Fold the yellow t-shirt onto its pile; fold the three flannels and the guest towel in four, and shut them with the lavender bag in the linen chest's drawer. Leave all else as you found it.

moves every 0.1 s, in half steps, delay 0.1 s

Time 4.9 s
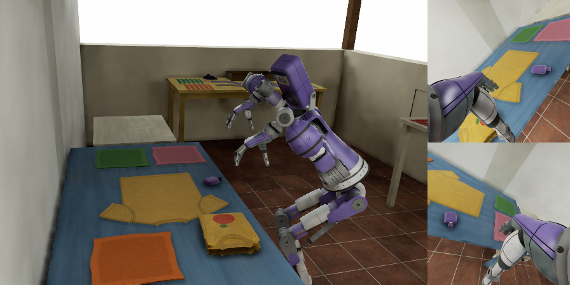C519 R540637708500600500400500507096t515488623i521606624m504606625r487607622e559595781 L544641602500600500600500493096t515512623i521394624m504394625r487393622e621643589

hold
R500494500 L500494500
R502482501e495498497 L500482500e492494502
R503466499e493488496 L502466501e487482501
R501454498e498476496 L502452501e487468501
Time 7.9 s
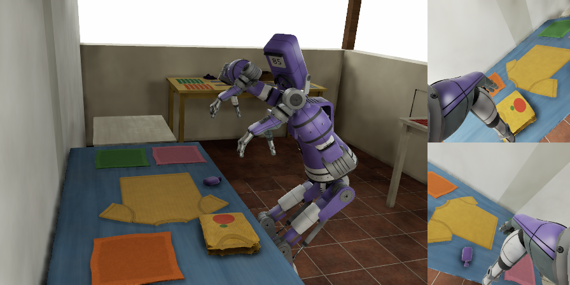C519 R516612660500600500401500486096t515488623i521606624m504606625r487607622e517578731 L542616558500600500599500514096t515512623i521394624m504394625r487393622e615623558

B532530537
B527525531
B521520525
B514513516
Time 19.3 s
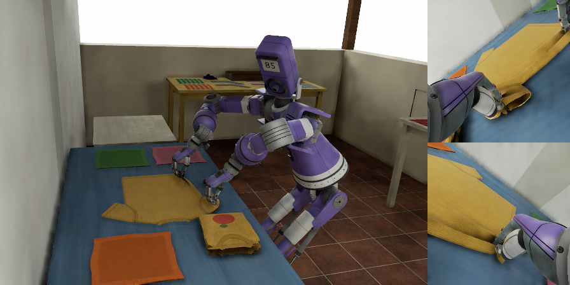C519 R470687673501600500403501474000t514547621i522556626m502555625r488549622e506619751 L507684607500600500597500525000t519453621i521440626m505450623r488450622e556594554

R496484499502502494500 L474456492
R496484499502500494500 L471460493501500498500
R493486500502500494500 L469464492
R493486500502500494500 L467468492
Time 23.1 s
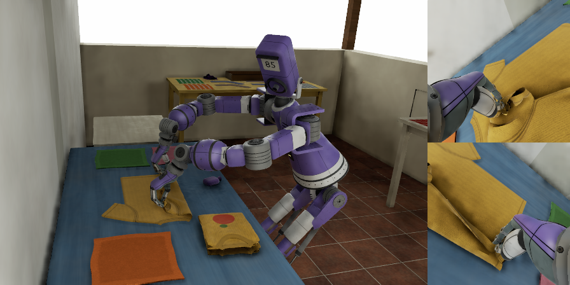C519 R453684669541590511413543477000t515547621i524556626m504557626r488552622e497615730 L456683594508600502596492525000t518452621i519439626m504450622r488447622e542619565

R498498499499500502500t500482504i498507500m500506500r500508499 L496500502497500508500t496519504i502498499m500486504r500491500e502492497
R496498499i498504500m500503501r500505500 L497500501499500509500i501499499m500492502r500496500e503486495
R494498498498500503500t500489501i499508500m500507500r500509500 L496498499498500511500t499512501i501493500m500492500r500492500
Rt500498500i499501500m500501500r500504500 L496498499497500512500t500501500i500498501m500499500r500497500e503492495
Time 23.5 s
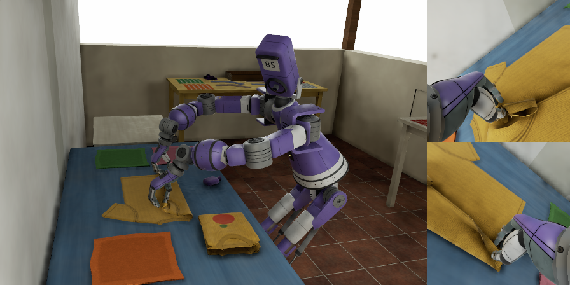C519 R452684669540591511412542477015t515531625i521561625m504561626r488560621e497615730 L455683594502600501597498525016t514470625i521439625m504438626r488439622e542617564

R496500499498500503500t500496500i500506500m500506500r500507500 L496500499497500512500t501504500i500494501m500495500r500493500
R494498498499500504500t500499500i500502500m500502500r500502500 L494498498496500514500t501500500i500498500m500498500r500498500e503492495
R492498497499500504500t500493500i500507500m500507500r500507500 L494500498496500514500t500507500i500493500m500493500r500493500
R491498496498500506500t500493500i500507500m500507500r500507500 L494500498496500514500t500507500i500493500m500493500r500493500e501492498
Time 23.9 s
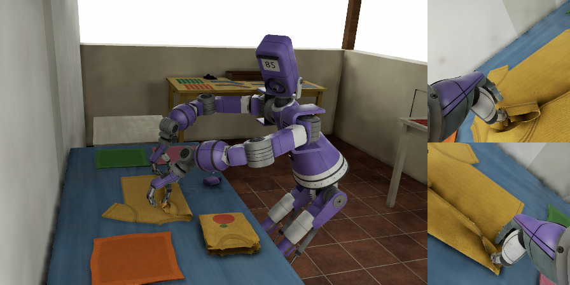C519 R451684669537592510411539476025t515527625i521567625m504567625r488567621e497615730 L453683593491600497596509525025t515473625i521433626m504433625r488432622e544616563

R489498498498500506500 L494500498496500514500r500494500
R489498498498500506500 L489496498496500517500e501496498
R483498496497500508500 L486500496495500518500e500496500
R478496493498500511500 L479494496494500520500e495496504
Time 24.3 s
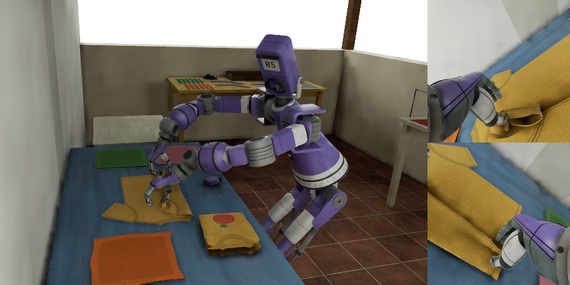C519 R448684668533594508409534476037t515521625i521573625m504573625r488573622e497615730 L450682593479598494594521525037t515479625i521427626m504427625r488427622e544615563

R471494490496500514500 L471490493494500523500e494506506
R464490488495500518500 L466488490494500523500
R469482492494500520500 L474480492496500517500
R480476494495500518500 L487472494
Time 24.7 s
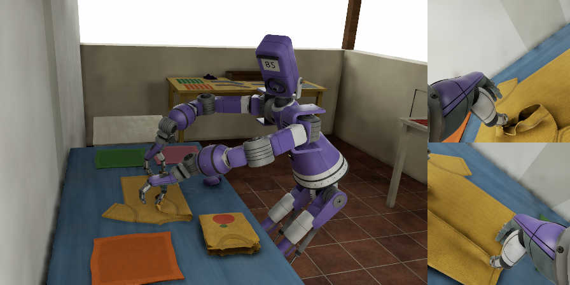C519 R441681666521598505406522475037t515521625i521573625m504573625r488573622e497615730 L444680591466593491590536524037t515479625i521427626m504427625r488427622e543616564

R488456497495500518500 L499456494
R493438496494500520500 L507444493
R497424498495500518500 L512434493
R498424499496500517500 L516432494
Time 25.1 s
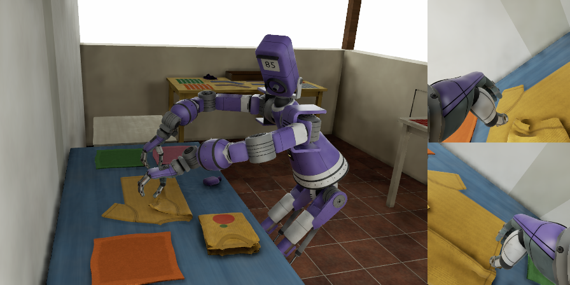C519 R439670665508600502404508474037t515521625i521573625m504573625r488573622e498610734 L445668590465593491590537524037t515479625i521427626m504427625r488427622e545609561

R498434499497500512500 L517442497
R500450500496500509500 L514458497500500500500
R500474500 L507478497
R500490500
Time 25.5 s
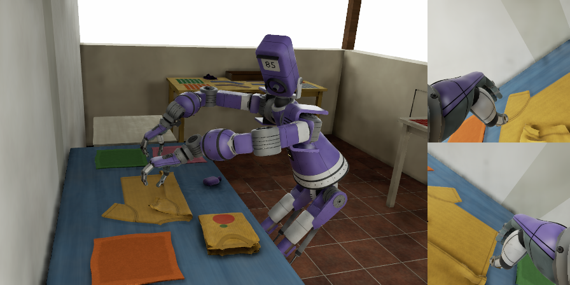C519 R438659665500600499403500474037t515521625i521573625m504573625r488573622e499606737 L447659589464593490590537524037t515479625i521427626m504427625r488427622e548604559

L500500500
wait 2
L501498496
L502494487497498501500
L506486473493496500500
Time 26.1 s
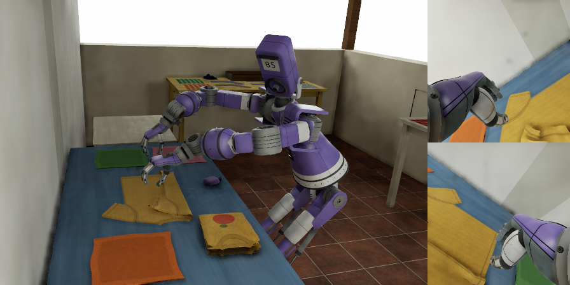C519 R438659665500600499403500474037t515521625i521573625m504573625r488573622e499606737 L448658588464593490590537524037t515479625i521427626m504427625r488427622e549603558

L509478461490496501500
L514470447488494499500
Re500502500 L521462432486492500500e530464484
Re499494497 L528456422484490499500e534456484
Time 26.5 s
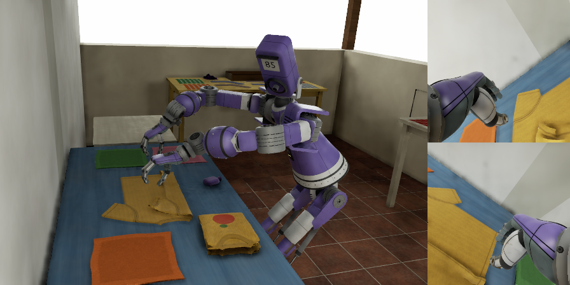C519 R438659665500600499403500474037t515521625i521573625m504573625r488573622e499606737 L450653578465592482589539525037t515479625i521427626m504427625r488427622e553599556

R500500500 L534450410482488498500e545458479
L541448402482488498500e552456479
L551444397483484496500e559456479
L563440391483482496500e567460479
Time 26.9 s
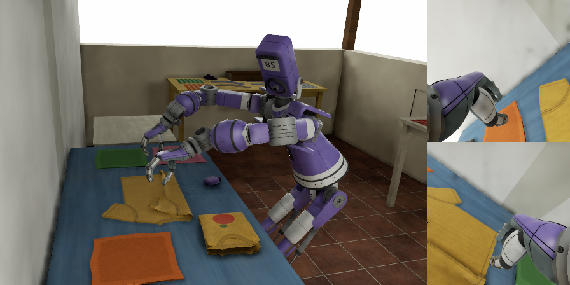C519 R438659664500600499403500474037t515521625i521573625m504573625r488573622e499605737 L458643558468589467587541527037t515479625i521427626m504427625r488427622e564589551

L575444391486480496500e574466479
L583450394489480495500e580470481
L591458399493480493500e583478483
L598468407497480493500e588490484
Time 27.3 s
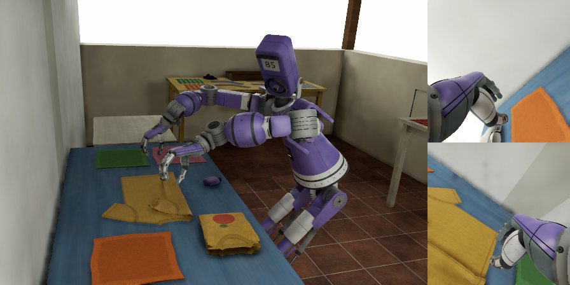C519 R438659664500600499403500474037t515521625i521573625m504573625r488573622e499605737 L474631535476586455584542535037t515479625i521427626m504427625r488427622e581583547

L599478419502480494500e587502485
L598492433504482493500e583512488
L591506450507486493500e577526489
L584518464512490493500e573534491
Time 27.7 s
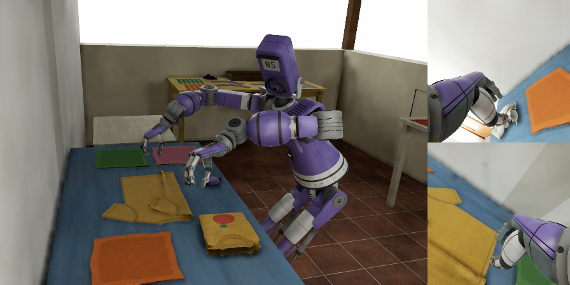C519 R438659664500600499403500474037t515521625i521573625m504573625r488573622e499605737 L495628519485588454580538546037t515479625i521427626m504427625r488427622e599586543

L572530483516494494500e562542493
L555536500518498495500e549546494
L538540518519504496500e539554495
L524542533519508496500e529558496
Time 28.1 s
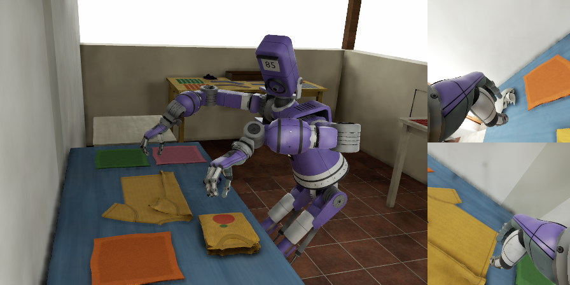C519 R438659664500600499403500474037t515521625i521573625m504573625r488573622e499605737 L508633516490592463580530552037t515479625i521427626m504427625r488427622e608594542

L509542544521512497500e517560497
L498538554520516499500e502556497
L490532563517520499500
L481524569514522500500
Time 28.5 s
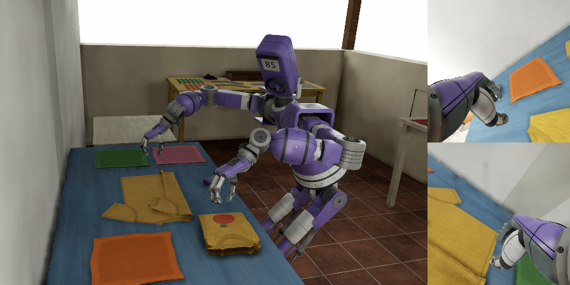C519 R438659664500600499403500474037t515521625i521573625m504573625r488573622e499605737 L510643527488597479586520547037t515479625i521427626m504427625r488427622e612608541

L477518571512522501500
L474512572512524501500
L472508570511524502500
L474502564508522503500
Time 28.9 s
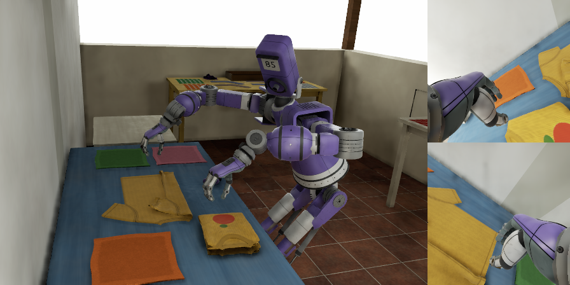C519 R438659665500600499403500474037t515521625i521573625m504573625r488573622e499605737 L506647543486598490593517534037t515479625i521427626m504427625r488427622e609594542

L477498559506520502500
L480496552503518502500
L485496541503516502500
L489498531502512501500
